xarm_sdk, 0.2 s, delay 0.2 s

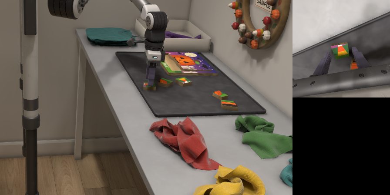R 554 -41 42, 0 0 -100, 17 99 0, 58. Base. Camera 53 -1532 663, 29 87 -41, 96 -27 11
arm.set_servo_cartesian([554.2, -41.1, 41.6, -179.8, -0.1, 170.2])
arm.set_gripper_position(446)
base.move(0.0, 0.0, 0.0)

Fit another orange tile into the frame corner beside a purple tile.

arm.set_servo_cartesian([555.3, -42.2, 28.1, -179.8, -0.1, 170.3])
base.move(0.1, 0.0, 0.0)
